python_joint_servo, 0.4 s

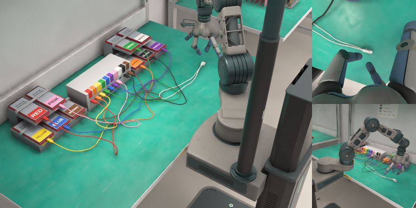R joints 59 -16 31 92 3 61 64, 439 -426 88, -6 3 -100, -33 -94 0, 21, tips 0 -20 157, 124 0 138, 0 20 157, -123 0 139. Torso joints 556. Base. Camera -368 1107 1201, 44 -63 -64, -82 -58 0
arm.servo_j([1.030, -0.287, 0.535, 1.611, 0.049, 1.060, 1.118])
arm.gripper.move(0.021)
arm.move_thumb(0.000, -0.020, 0.157)
arm.move_index(0.124, 0.000, 0.138)
arm.move_middle(0.000, 0.020, 0.157)
arm.move_ring(-0.123, 0.000, 0.139)
torso.move(0.556)
base.move(0.000, 0.000, 0.000)

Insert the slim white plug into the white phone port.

arm.servo_j([1.062, -0.357, 0.549, 1.591, 0.123, 1.058, 0.695])
arm.gripper.move(0.024)
arm.move_thumb(0.000, -0.021, 0.158)
arm.move_index(0.125, 0.000, 0.138)
arm.move_middle(0.000, 0.021, 0.158)
arm.move_ring(-0.124, 0.000, 0.138)
